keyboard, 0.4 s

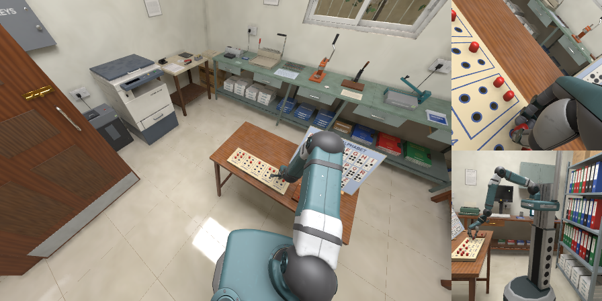R 367 906 510, 0 100 0, 35 0 94, 6, tips 14 36 124, 21 56 126, 4 58 125. Base. Camera 962, 0 78 63, 100 0 0

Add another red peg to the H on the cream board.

> f7 s1 x6 thumb 0 -4 2 index 0 2 1 middle 0 1 1
